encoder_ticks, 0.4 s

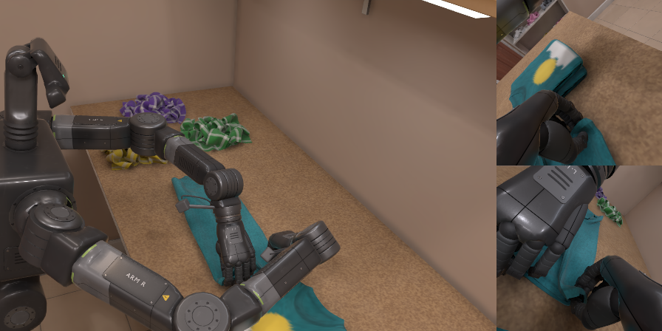R joints 76 58 -61 78 117 -78 -68, 534 -297 16, 2 13 -99, 14 98 13, 5, tips 16 42 120, 20 61 124, 4 62 124, -12 61 122, -27 63 110. L joints 96 -16 -89 64 98 -59 -22, 412 -270 14, 1 7 -100, 15 99 7, 5, tips 16 -42 121, 21 -59 124, 4 -63 124, -13 -61 122, -28 -63 109. Torso joints 183. Base. Camera -13 -1008 844, 45 72 -52, 87 -50 6
2916,2706,1356,2937,3375,1162,1279,5,16,42,120,20,61,124,4,62,124,-12,61,122,-27,63,110,3145,1867,1032,2778,3166,1379,1802,5,16,-42,121,21,-59,124,4,-63,124,-13,-61,122,-28,-63,109,183,0,0,2048

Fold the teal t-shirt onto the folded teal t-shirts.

2916,2704,1354,2939,3372,1165,1282,0,16,48,119,21,55,123,4,59,123,-12,58,122,-27,60,110,3144,1871,1031,2783,3165,1378,1803,0,17,-47,119,21,-54,123,4,-58,123,-13,-57,122,-28,-60,109,183,0,0,2048
